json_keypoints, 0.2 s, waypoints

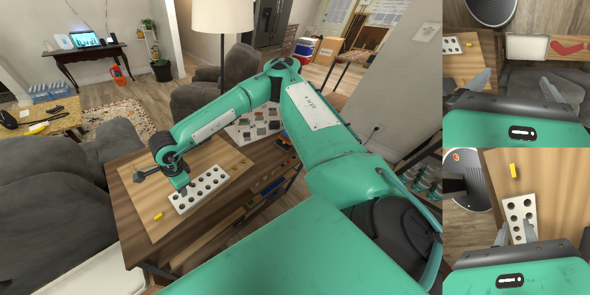R 436 -38 113, -1 0 -100, 98 22 -1, 31. L 405 351 366, 0 0 -100, 0 100 0, 110. Base. Head -28 45. Camera 127 -36 601, 63 -33 -71, -46 -89 0
{"right": {"points": [437.0, -37.3, 233.3, 411.0, -43.3, 113.5, 460.6, -32.1, 113.0]}, "left": {"points": [405.0, 350.9, 485.8, 404.6, 415.8, 365.7, 404.7, 285.8, 365.9]}, "base": [0.0, 0.0, 0.000], "head": [-0.481, 0.785]}

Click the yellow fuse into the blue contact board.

{"right": {"points": [431.0, 15.0, 227.5, 404.9, 8.6, 107.8, 454.5, 20.3, 107.2]}, "left": {"points": [404.9, 350.9, 486.0, 404.7, 415.8, 365.9, 404.7, 285.8, 366.0]}, "head": [-0.479, 0.785]}
